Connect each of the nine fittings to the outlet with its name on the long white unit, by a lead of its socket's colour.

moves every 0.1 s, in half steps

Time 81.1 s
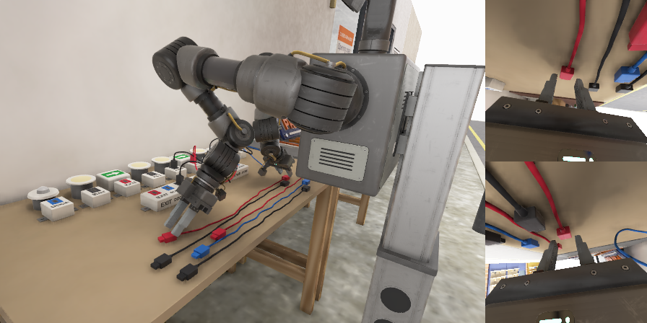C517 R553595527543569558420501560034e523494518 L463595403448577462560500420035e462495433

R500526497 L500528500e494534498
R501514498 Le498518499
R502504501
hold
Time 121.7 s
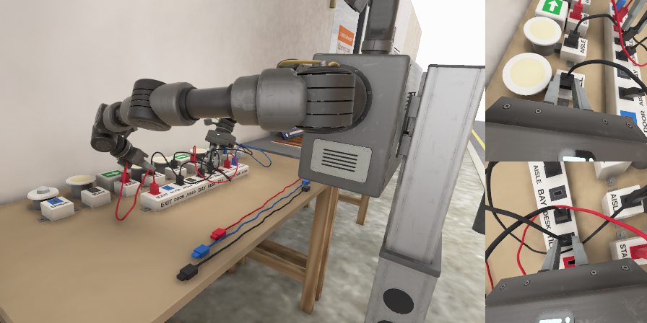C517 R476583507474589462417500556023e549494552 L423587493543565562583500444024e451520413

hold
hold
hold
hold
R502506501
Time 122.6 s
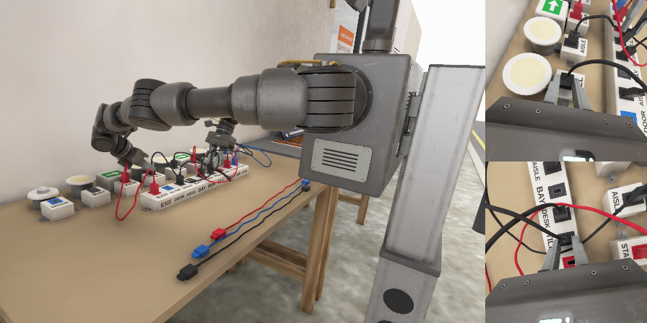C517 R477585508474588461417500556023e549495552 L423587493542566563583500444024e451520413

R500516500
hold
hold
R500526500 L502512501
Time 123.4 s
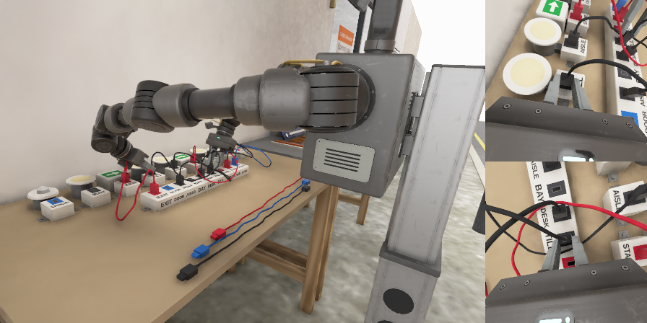C517 R477586507473588462417498556023e549497552 L423587493542565564583502444024e452521413

hold
R500528500501500496500
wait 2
R498530499505500494500
R498532499507500491500
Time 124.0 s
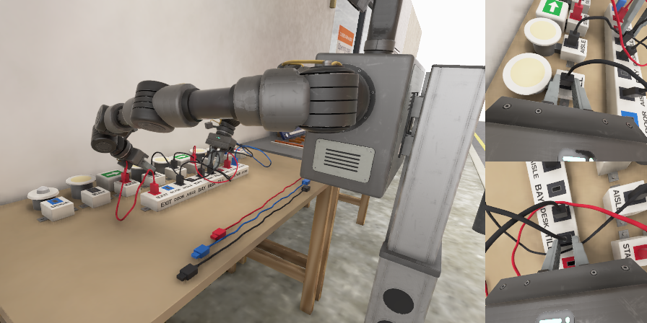C517 R477586507473589463417499556023e548496552 L423587493542565564583501444024e452521413

R498532499506500492500
R500532500502500497500
R500532500497500500500
R502532501494500501500
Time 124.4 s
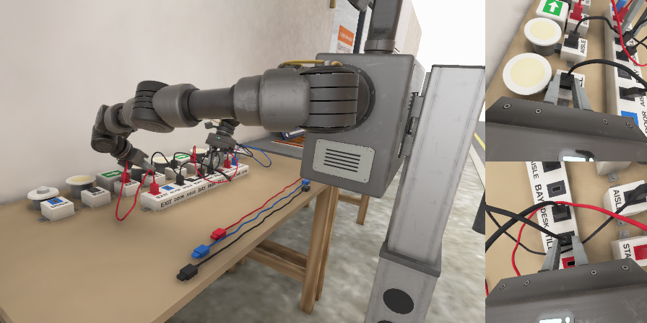C517 R477586507473588462417499556023e548497552 L423587493542565564583501444024e452521413

R502532501494500501500
hold
R500532500502500497500
R498532499507498495500
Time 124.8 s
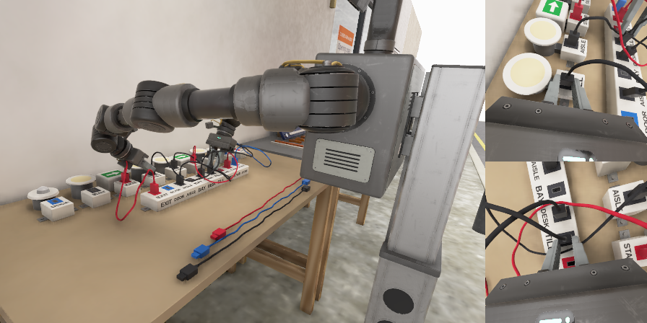C517 R477586508472587460418500557023e549498553 L423587493542565564583501444024e452521413

hold
R498532499505500497500
hold
hold
hold
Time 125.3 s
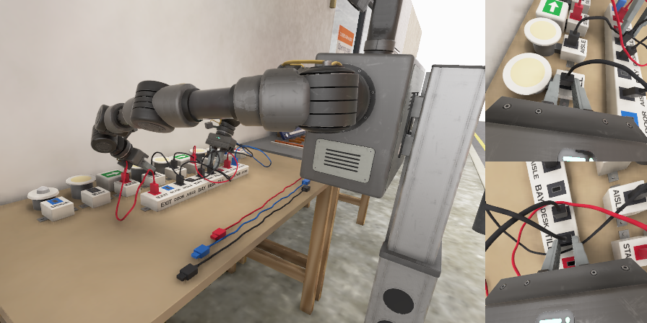C517 R477586507473588462417499556023e549497552 L423587493542565564583501444024e452521413

R500516500e493494492 L502512501
R500500500500500497500e498488496 L502502501497502498500
R500498500 L502498501
hold
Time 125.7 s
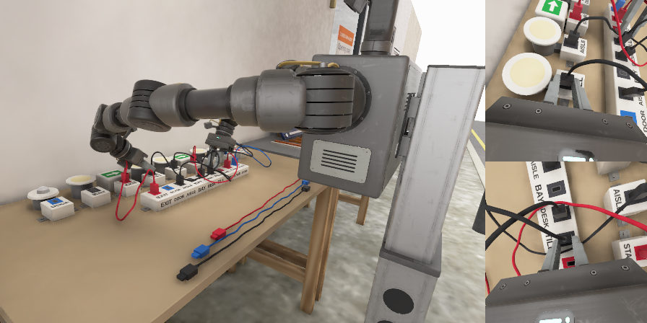C517 R477586507474589461417501556023e549495552 L423587493543565562582499443024e451520413

hold
hold
hold
R500498500500500500511 L502498501502500501511
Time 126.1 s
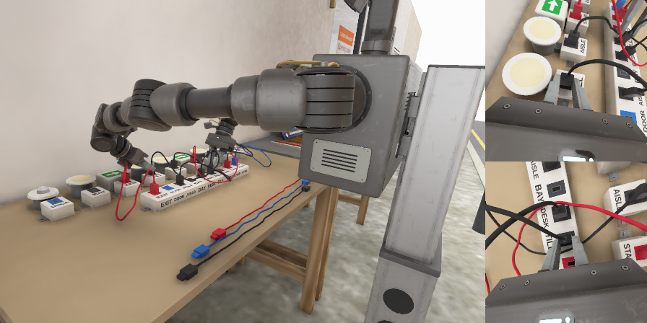C517 R477586507474589462417500556023e548495552 L423587493543566562582500443024e451520413

hold
hold
hold
R502496501 L498500496
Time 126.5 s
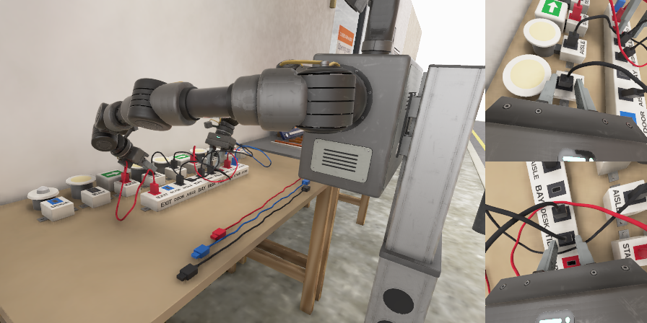C517 R477586508474589462417500556034e548495552 L423586493543565563582501443035e451520413

R503482505 L495486491
R507462508 L491468485
R511446512503500500500 L487450477497500500500
R514434511507500498500 L489438476495500503500
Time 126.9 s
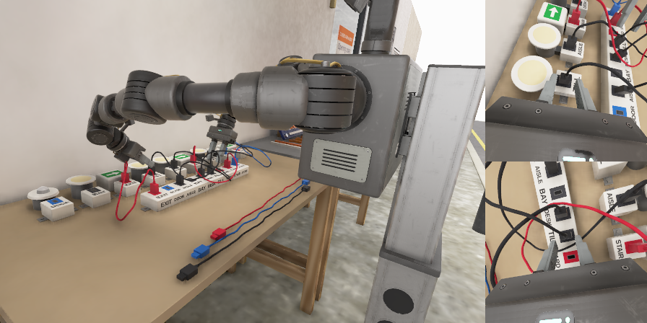C517 R478578509474589463417500556034e551491553 L421579490542566562582500443035e449516410

R518428507515500491500 L497426478485500509500
R520426501522500485500e488414457 L506418479478500515500
R521426496528500481500 L512416479472500519500
R521432496528500481500 L512422479472500519500
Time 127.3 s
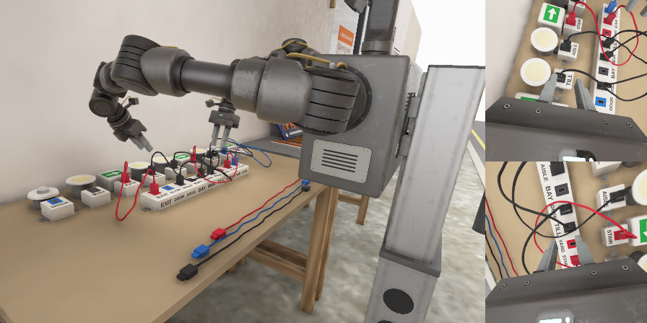C517 R482563510483596476417499556034e550476547 L422564486535578552583500444035e448499405

R517446495522500485500 L511438486479500514500
R511466499514500488500 L508458493484500510500
R504484501508500493500 L502482497
L500494500
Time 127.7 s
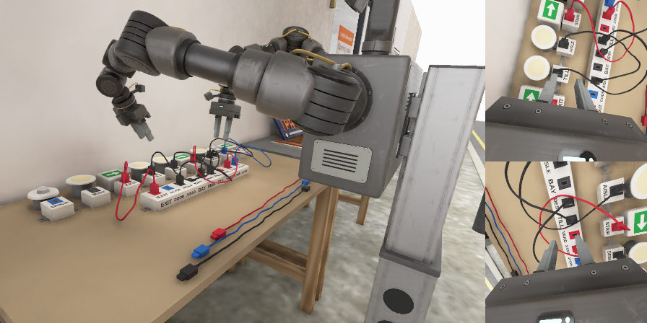C517 R484557509490598485417500556034e548467539 L423556484529585544583500444035e450488406

hold
R500500500
hold
hold
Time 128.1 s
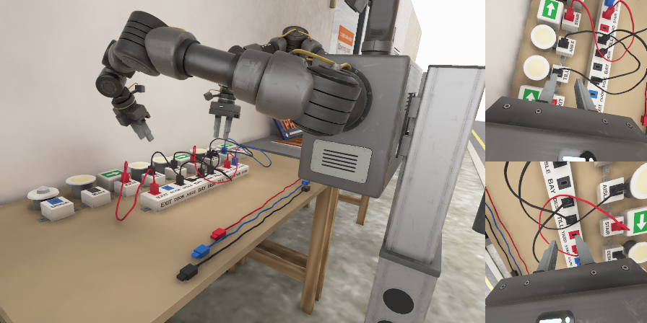C517 R484557509490598485417500556034e547467539 L423556484530585544583500444035e450488406

B499500500
B491500500
B480500500
B477500500
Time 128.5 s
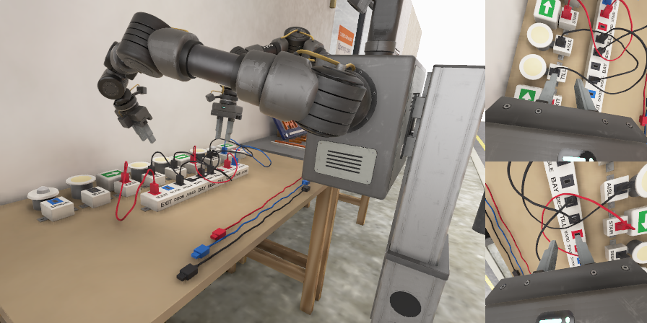C517 R487558507490598485417500556034e550467536 L427557482530585544583500444035e453488405

B485500500
hold
hold
hold
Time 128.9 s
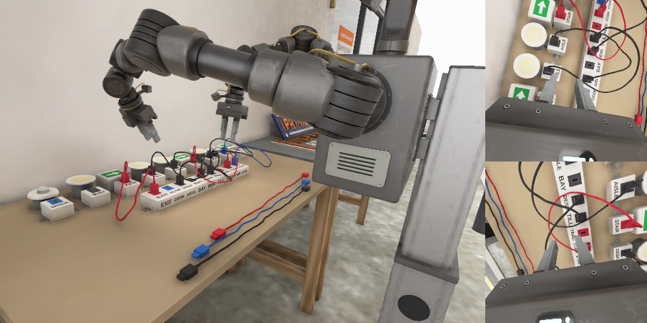C517 R490557505490598485417500556034e554467534 L429557480530585544583500444035e456488402

hold
hold
hold
hold
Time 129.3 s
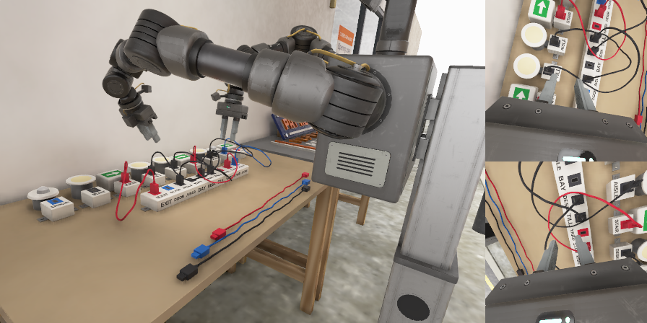C517 R491557505490598485417500556034e554467534 L430556480530585544583501444035e456488402

hold
R514504511502500497500 L510504487495500503500
R539502516509500495500 L531502468487500510500
R570500525516500490500 L554500446478500515500
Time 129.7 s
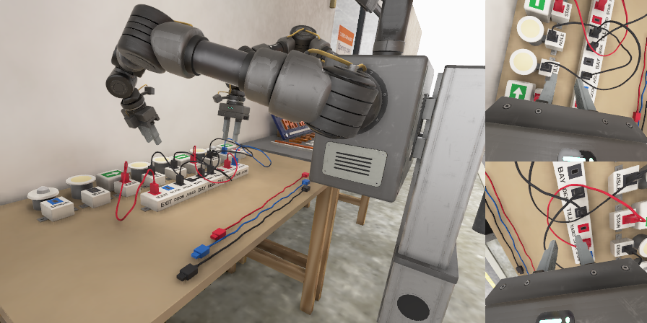C517 R494558507492599489417500556034e555466535 L433557477526588539583500444035e455486399

R589500533520500488500 L568502431472500519500
R599502543522500485500 L575506422468500521500
R599504543522500485500e530468504 L575508422467500522500e507452465
R597504542522500485500 L575508422464500523500
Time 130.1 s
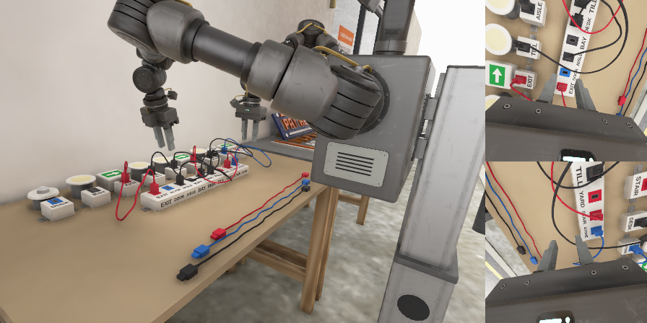C517 R511558514500600502417499556034e561460537 L446558464514596523583501444035e455478389

R600502541524500483500 L575506419464500523500
R602502543522500482500 L578504419465502521500
R600502541522500482500 L578504419465502521500e523458519
R598506540524500483500 L576508420465500521500e535444536
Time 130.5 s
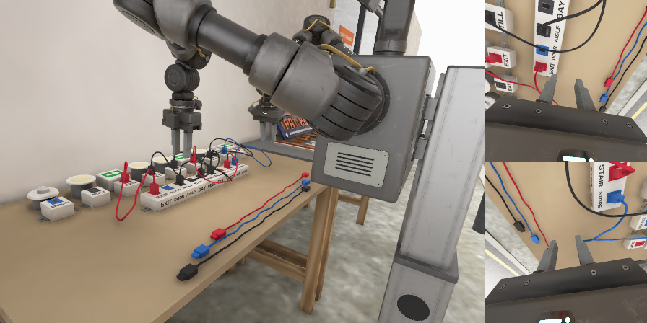C517 R530559522511598517417500556034e566456538 L460559448499600500582501443035e458470389

R596508540524500483500 L574510421464500523500e540448552
R594516539522500485500 L571516424464500523500e539464567
R590526538522500485500 L569526427464500523500e548472584
R584536536522500485500 L565538431465498521500e551488600
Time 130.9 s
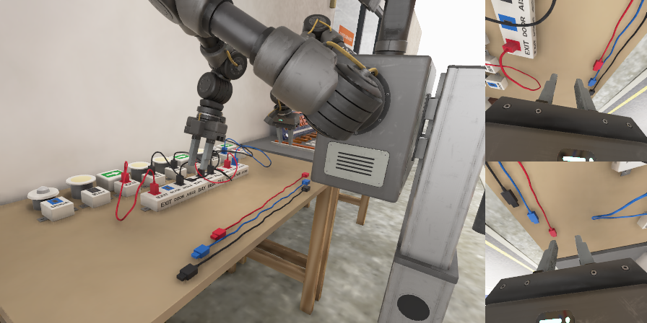C517 R551563530522591534417499556034e566456538 L475563431481595475582501443035e466462401

R578544534524500483500 L560546435465498521500
R572554532524502483500e443552488 L556556440465500521500e552536624
R569564529524500483500 L552564441465500521500e565552634
R564568528522500485500 L549570445465500521500e568576633
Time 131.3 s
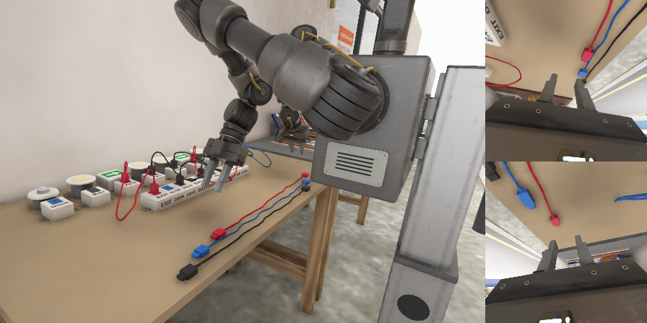C517 R565574536532582548417500556034e556466537 L486574419468583454582501443035e477467424

R563570527521500486500 L548570449467498519500
R549560521517500488500 L540560460473500517500
R536544516513500490500 L528542471480500512500
R518522507 L515524484489500507500
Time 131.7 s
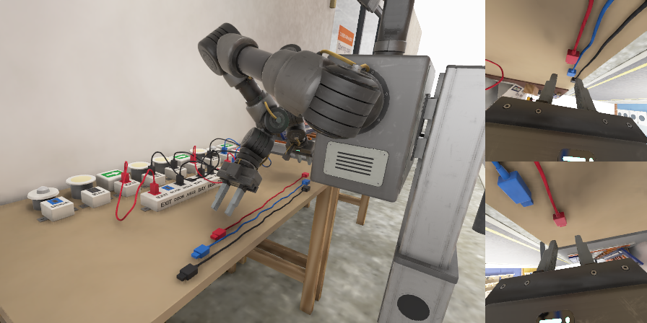C517 R574584541538574555417500556034e546483535 L493584412460571442582500443035e487484443

R507508501504500498500 L506508492
hold
R501500498
hold
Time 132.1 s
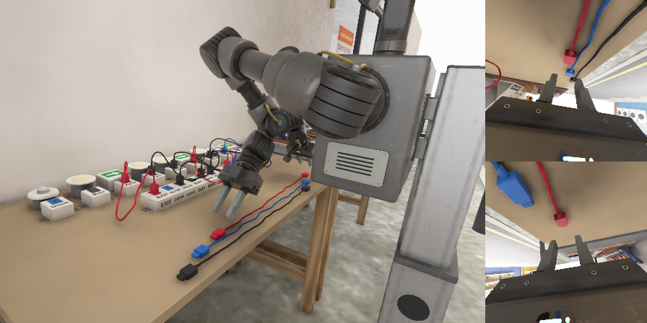C517 R575585541538573557417500556034e545486535 L493585411460570441583500444035e488486444

R502508501500498500500 L500510500500498500500
R504524501500496500500 L500526497500496500500
R507540501 L498540496500496500500
R506548502497496500500 L498548496500496500500
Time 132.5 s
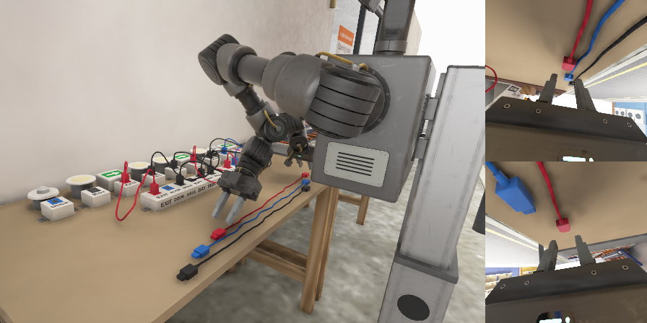C517 R576591541537573557416500555034e544490535 L493591411461570440584500445035e487491445

R503546502 L498546499
R502540501 L500540500
R501528498 L500528500
R501514498
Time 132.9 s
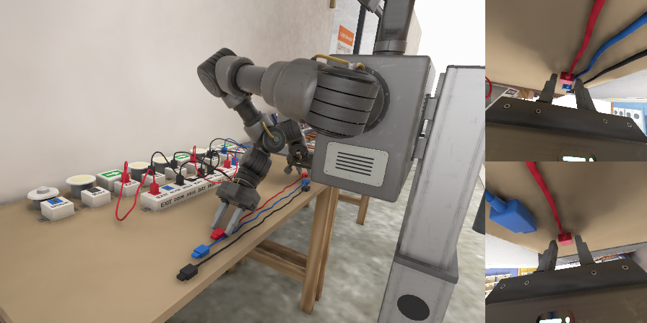C517 R576598541537574557416500554034e544499537 L493598411461569439584500446035e487499446

hold
L500502500500500500500
R498500499500500500466 L500502500500500500466
hold
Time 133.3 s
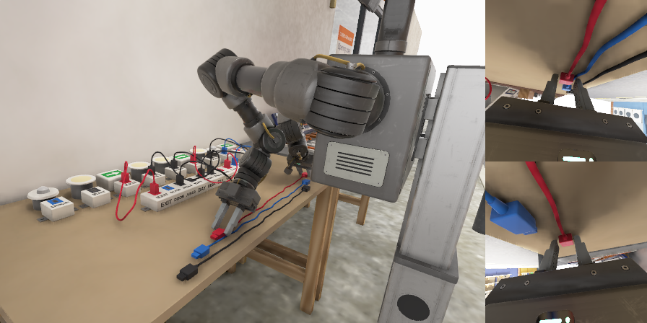C517 R576598541537574557416500554024e544500537 L493598411461569439584500446025e487499446

hold
hold
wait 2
R498478499 L502482501
R494456498499500502500 L504458508504500498500
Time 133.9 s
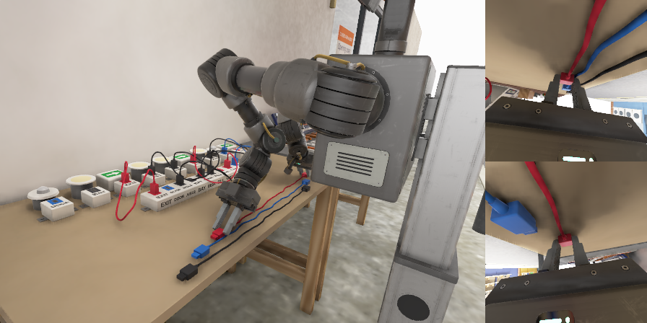C517 R576597541537574557416500554023e544499537 L493597411461569439584500446024e487498446

R489434504489500507500 L507434521513500493500e492412475
R483424512479500514500 L511422534521500486500
R478422521469502519500 L514420547528500481500
R474426526467502522500 L514424552532500479500
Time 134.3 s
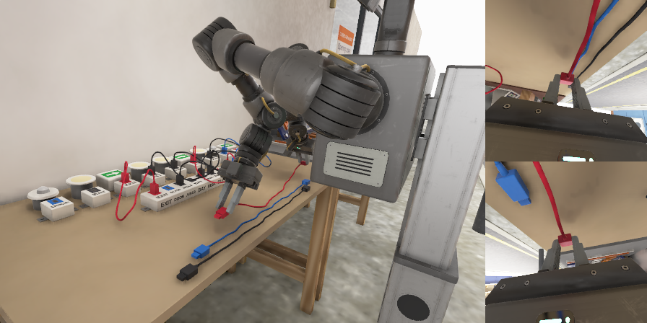C517 R573585542532580550416500554023e559478546 L494585416466577447584500446024e484479438

R473432527467500522500e668410568 L512430553533500478500
R470430525467500522500e670430553 L510430552534500476500
R467430525464500523500e670454543 L512430553534500476500
R469432526464500523500e658482536 L513434554533500478500
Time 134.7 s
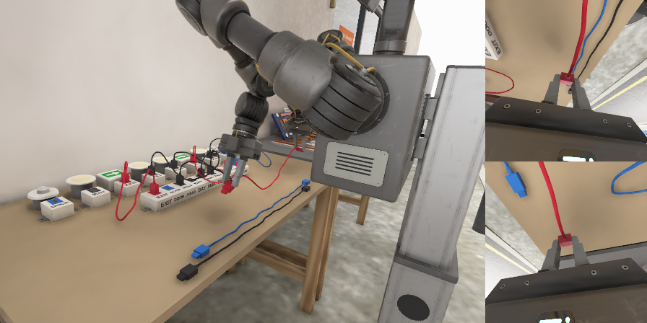C517 R567569548517595527416500554023e592464557 L497569427480593469584500446024e477462420

R468440531467500522500e634504530 L514440560533502478500
R465450534467502522500e607524526 L513448567533502478500
R460460537467502522500e585538524 L514458572533500478500
R458468540467500522500e563540520 L514466575533500478500
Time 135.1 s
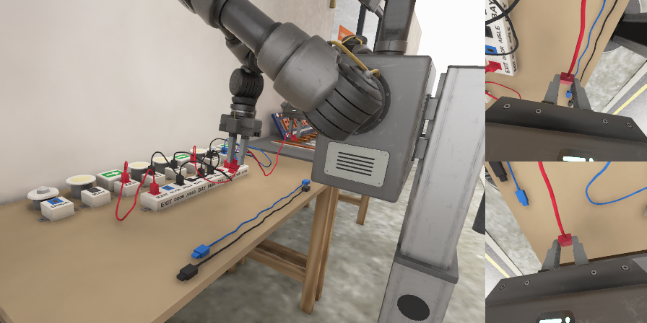C517 R560558555502600504416500555023e615467563 L500558440494599490583499445024e473455405

R455476544467500522500 L516476582536500477500
R453482547467500522500e523540516 L518484586536500477500
R450492547467502522500e506546518 L519492592534500476500
R447498550467502522500e492542517 L519496595533502478500
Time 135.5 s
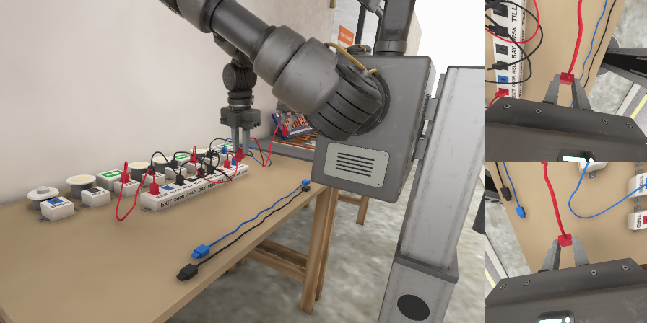C517 R551554563487597481417500555023e620475566 L504555457510599513583499445024e467460399

R448498553467500522500e478542515 L519498595535502479500
R448496553467500522500e466542514 L521498596535500479500
R449496551467502522500e454534509 L519496595534500476500
R447496550467502522500 L519496595534500476500
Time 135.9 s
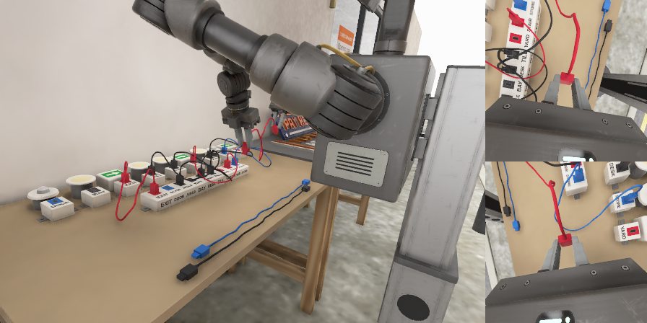C517 R541554574473587459417500556023e614483568 L508554476524591535583499444024e462470400

R449494551467502522500 L519496592536500477500e478566511
R450494550468502521500 L519496589535500479500e481562511
R458494543475502518500 L515496574527500483500
R469494532482500513500 L512496553520500488500
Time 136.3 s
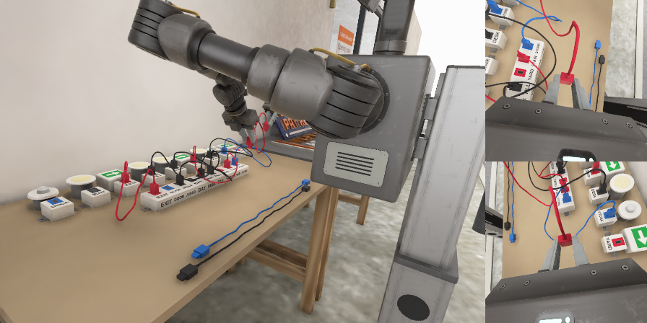C517 R531553584461572442417501556023e597487568 L511553493536577553583500444024e458482403

R486496517 L509498527511500493500
R496496505 L505498509505500497500
hold
hold
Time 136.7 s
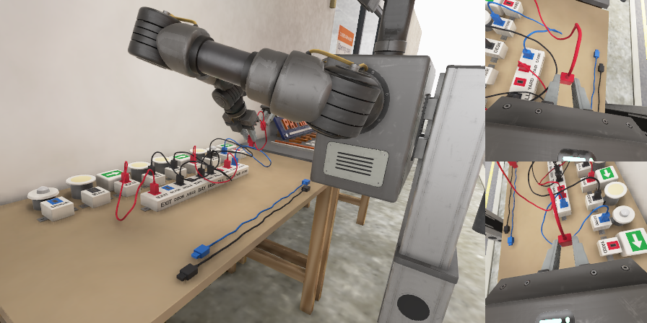C517 R530552586459568439417500556023e592489567 L512553497539573556583500444024e457485404

hold
hold
hold
L502500497
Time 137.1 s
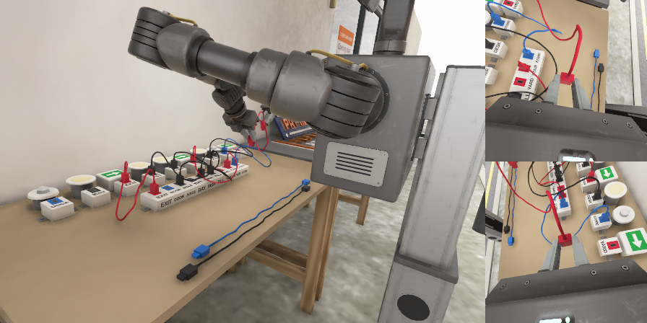C517 R530553586459568439417500556023e592489567 L512553497539573556583500444024e457485404

hold
hold
hold
hold
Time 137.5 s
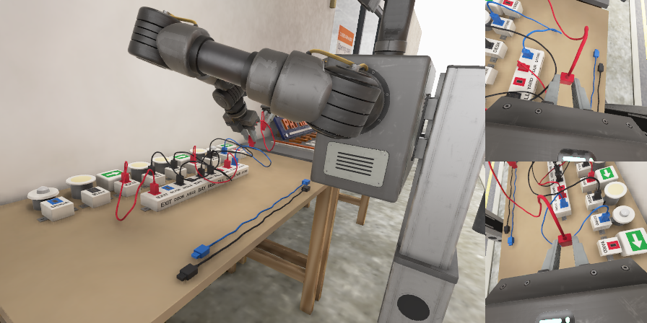C517 R530552586459568439417500556023e592489567 L513553496539573556583500444024e457485404

B502500500
B512500500
B527500500
B542500500
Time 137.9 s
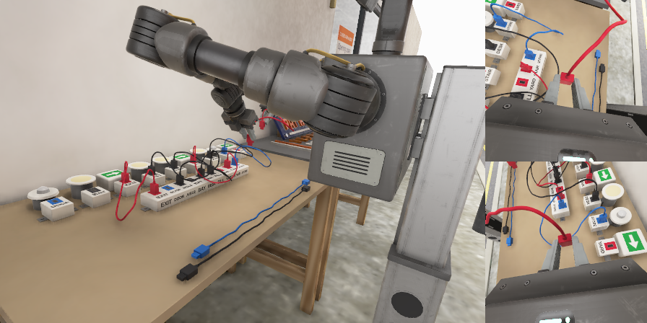C517 R528552587459568440417500556023e588489570 L511552497538573557583500444024e453485406

R489508507498500499500 B551500500
L491506505 B555500500
B553500500
B546500500
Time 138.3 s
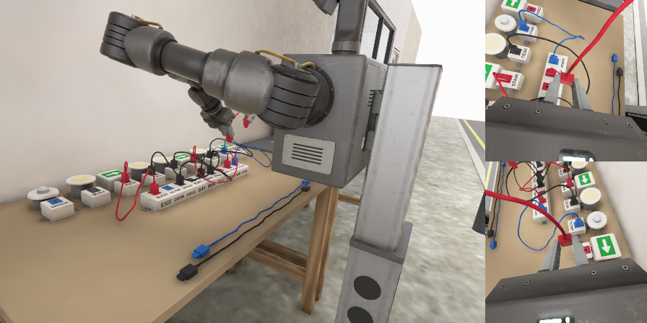C517 R507553602459568439417501556023e570489582 L490553512539573556582499443024e435486419

B533500500
B517500500
hold
hold
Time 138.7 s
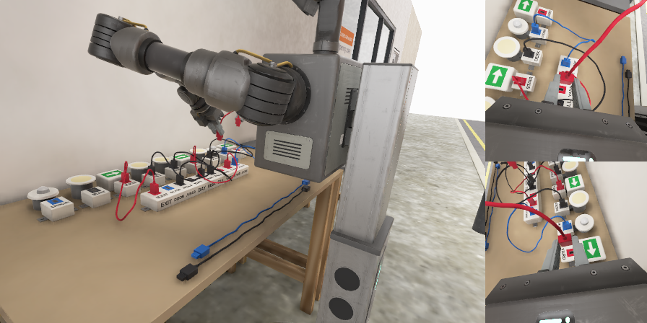C517 R499553607459568439417501556023e562489587 L482554517539573556582499443024e428486424

hold
hold
hold
hold
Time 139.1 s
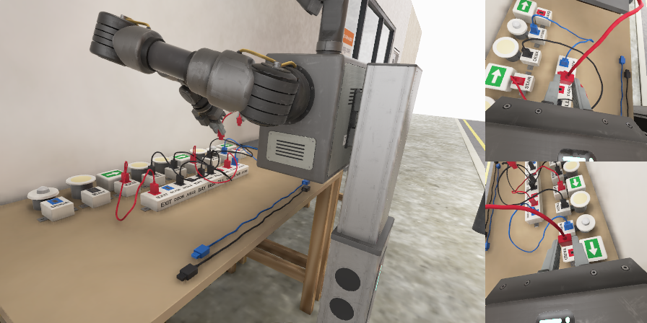C517 R500553606459568439417500556023e563489587 L483553517539573556583500444024e428486424

hold
hold
hold
R498524499 L498524499
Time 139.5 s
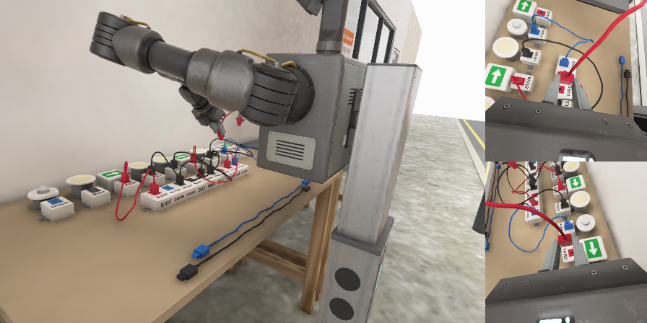C517 R500552606459568439417500556023e562489587 L483553516539573556583500444024e428486424

R497550500 L497550500
R497584500 L499584502
R496602502 L498598503e495572516
R497596500 L497594500e496566512
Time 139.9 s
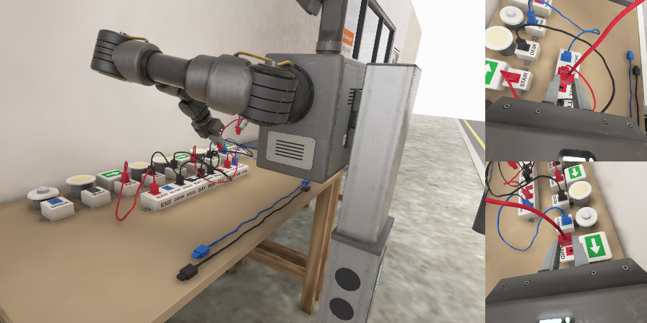C517 R500564606459568439417500556023e561499588 L483564517539573556582500443024e427496426

R497570500 L497570500e496550505
R498538499 L501538498e499528504
L502514497
hold
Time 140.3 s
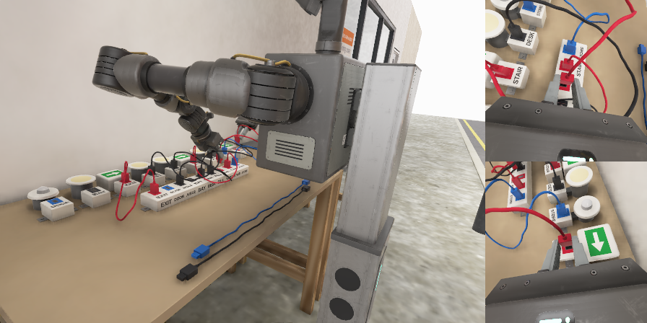C517 R499576606459568439417500556023e560505588 L483576517539573556583500443024e426503427

hold
hold
hold
hold
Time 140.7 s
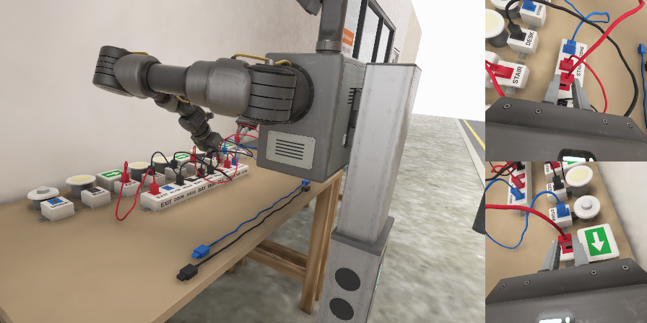C517 R499576606459568440417500556023e560505588 L483576517539573556583500444024e426503427

L499498502
hold
R500498500 L500498500
hold
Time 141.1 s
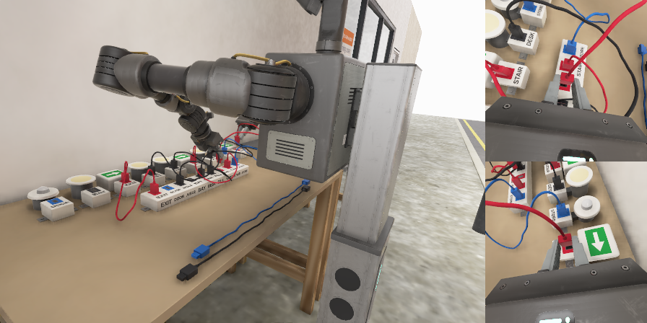C517 R500576606459568440417500556023e560505588 L482576517539573556583500444024e426503427

hold
hold
hold
hold
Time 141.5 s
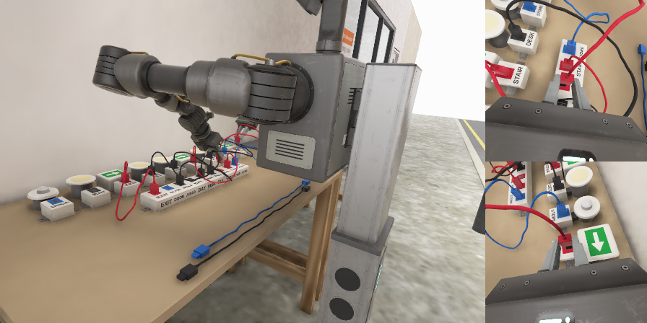C517 R499576606459568440417500556023e560505588 L483576517539573556583500444024e426503427

hold
R501514498 L500514500
R501530498 L501530498
R501538498 L502538497
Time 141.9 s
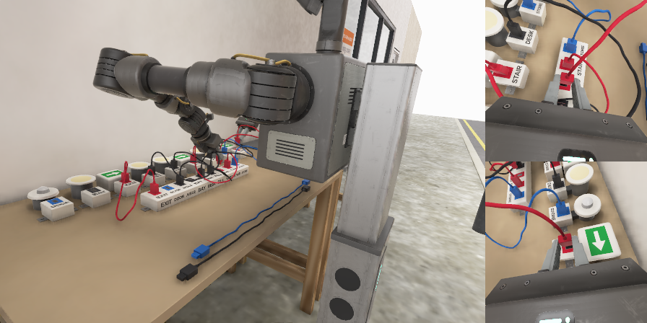C517 R500579606459568440417500556023e560507588 L483579517539573556582500443024e426505427

R500532500 L501532498
R501524498502500501500 L500524500503502500500
R501518498 L500520500
R501520498 L500520500
